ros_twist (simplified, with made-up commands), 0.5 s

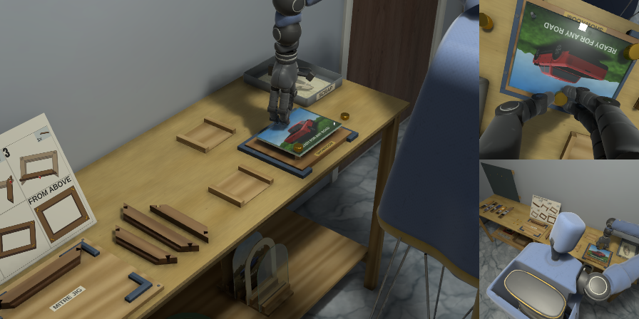R 681 -186 70, 0 0 -100, -29 96 0, 13, tips 0 -19 176, 15 16 177, -15 18 178. Base. Camera -494 1402 1253, 53 -63 -56, -76 -65 0

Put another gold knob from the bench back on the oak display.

twist: {linear: {x: -0.004, y: 0.004, z: 0.000}, angular: {x: 0.00, y: -0.01, z: -1.79}}
gripper: {position: 0.000}
thumb: {thumb_x: 0.000, thumb_y: 0.000, thumb_z: 0.000}
index: {index_x: 0.000, index_y: 0.000, index_z: 0.000}
middle: {middle_x: 0.000, middle_y: 0.000, middle_z: 0.000}
cmd_vel: {linear: {x: 0.000, y: 0.000}, angular: {z: 0.000}}
